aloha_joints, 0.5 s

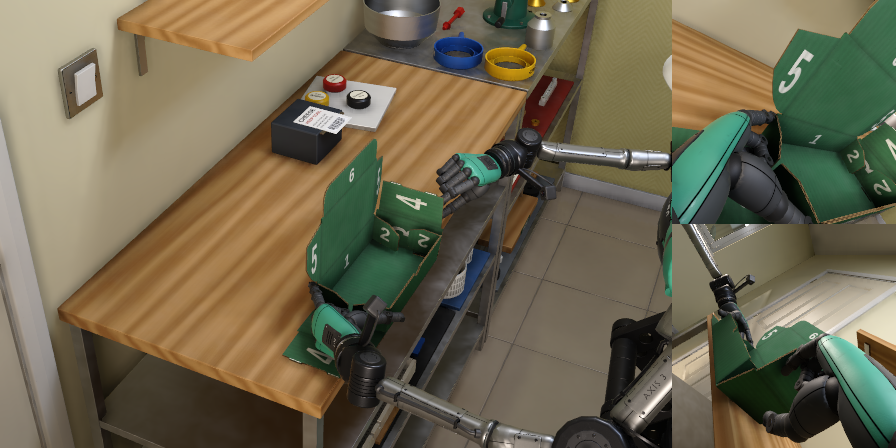R joints 3 42 -8 111 119 -38 -98, 487 -141 913, 60 53 -60, 10 69 71, 31, tips 15 15 124, 15 78 126, 7 43 75, -10 40 66, -21 39 60. L joints 33 38 -32 78 118 -43 -3, 568 119 873, -11 -94 -33, -99 13 -3, 96, tips 23 34 111, 23 -124 115, 6 -44 74, -9 -40 65, -19 -38 57. Torso joints 249. Base. Camera 253 1206 1863, 25 -77 -59, -95 -32 2
[0.569, 0.666, -0.551, 1.360, 2.058, -0.754, -0.057, 1.00, 0.023, 0.034, 0.111, 0.023, -0.124, 0.115, 0.006, -0.044, 0.074, -0.009, -0.040, 0.065, -0.019, -0.038, 0.057, 0.047, 0.739, -0.142, 1.930, 2.074, -0.671, -1.713, 0.32, 0.015, 0.015, 0.124, 0.015, 0.078, 0.126, 0.007, 0.043, 0.075, -0.010, 0.040, 0.066, -0.021, 0.039, 0.060, 0.249, 0.000, 0.000, 0.000]

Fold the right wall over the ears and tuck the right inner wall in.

[0.572, 0.629, -0.550, 1.290, 2.083, -0.802, -0.095, 0.92, 0.024, 0.031, 0.113, 0.023, -0.115, 0.121, 0.006, -0.044, 0.074, -0.010, -0.040, 0.066, -0.022, -0.039, 0.060, 0.242, 0.598, -0.237, 1.685, 2.221, -0.914, -1.674, 0.33, 0.015, 0.015, 0.124, 0.015, 0.079, 0.126, 0.007, 0.043, 0.075, -0.010, 0.040, 0.066, -0.021, 0.039, 0.060, 0.249, 0.000, 0.000, 0.000]
